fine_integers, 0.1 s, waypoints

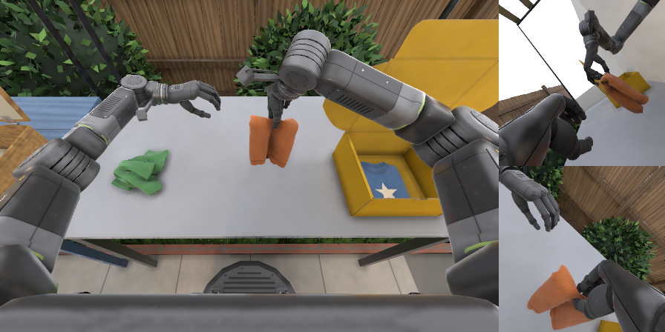R 491 -68 247, -12 -1 -99, 99 12 -12, 1, tips 15 32 125, 22 49 125, 2 48 126, -13 88 122, -28 95 107. L 590 124 201, 6 -67 -74, -7 74 -67, 33, tips 15 -23 124, 21 -71 125, 4 -71 125, -12 -72 121, -28 -74 109. Base. Head 0 54. Camera 74 1 631, 57 0 -82, 0 -100 0
49139,-6807,24721,-20285,-22904,1330,118,1538,3240,12483,2173,4905,12527,191,4811,12577,-1268,8759,12165,-2812,9478,10711,58950,12377,20104,-1349,28970,-11174,3304,1499,-2275,12406,2108,-7073,12498,394,-7084,12525,-1249,-7195,12121,-2753,-7360,10893,0,0,0,15,9494

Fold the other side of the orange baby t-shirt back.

47642,-8809,27221,-20563,-23025,832,0,1901,6757,10892,1841,2962,11611,535,3807,11998,-1294,8744,12141,-2805,9501,10752,58936,12337,20138,-1379,29022,-11085,3373,1484,-2327,12424,2101,-7080,12482,392,-7079,12528,-1247,-7200,12117,-2746,-7366,10891,-50,4,-2,19,9476
